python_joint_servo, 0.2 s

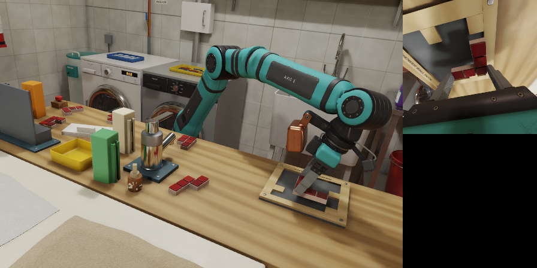R joints -43 31 63 -12 104 144, 687 523 52, -8 -36 -93, 98 -21 0, 77. Camera 1385 408 441, -89 -20 -40, -25 96 8
arm.servo_j([-0.753, 0.539, 1.108, -0.216, 1.809, 2.515])
arm.gripper.move(0.077)

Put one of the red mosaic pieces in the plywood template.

arm.servo_j([-0.752, 0.534, 1.121, -0.211, 1.792, 2.517])
arm.gripper.move(0.067)
